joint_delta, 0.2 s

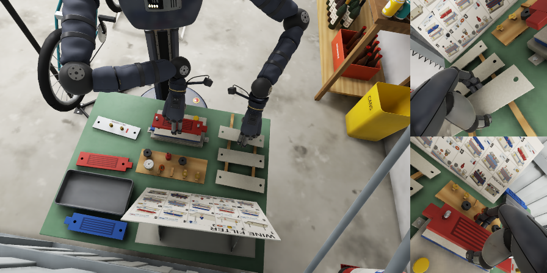R joints 72 13 -105 112 36 -101 124, 433 -4 904, 1 0 -100, 93 -36 1, 50, tips 15 15 124, 23 79 125, 6 80 125, -10 43 56, -22 42 50. L joints 32 58 -59 106 41 -44 28, 502 244 844, 0 0 -100, -91 41 0, 50, tips 15 -13 124, 24 -78 125, 6 -78 125, -10 -40 59, -21 -40 54. Torso joints 765. Camera 892 -66 1751, -41 16 -90, 21 97 8

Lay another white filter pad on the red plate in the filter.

R499499489496497509507485t502531492i499483497m500485496r500499500l500500500 L501500500501501499500485t502470493i499515497m500516496r500499498l500500499
